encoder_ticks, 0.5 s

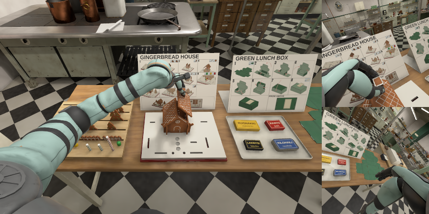R joints 129 107 -104 123 -126 98 -145, 396 -386 1276, -1 0 -100, 91 -42 -1, 81, tips 13 -10 103, 18 89 104, 3 90 105. L joints 48 39 -34 98 58 -84 103, 587 134 1070, 18 -47 -86, -94 -35 -1, 15, tips 12 -26 104, 17 -53 105, 3 -54 105. Torso joints 351. Base. Camera 87 29 1484, 65 27 -71, 37 -93 -1
3513,3263,861,3451,612,3168,394,81,13,-10,103,18,89,104,3,90,105,2593,2493,1659,3160,2710,1091,3224,15,12,-26,104,17,-53,105,3,-54,105,351,0,0,2048

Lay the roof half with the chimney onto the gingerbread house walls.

3513,3263,860,3451,613,3167,394,81,13,-10,103,18,89,104,3,90,105,2553,2459,1637,3127,2625,1153,3225,0,14,-41,99,17,-41,101,3,-50,103,351,0,0,2048
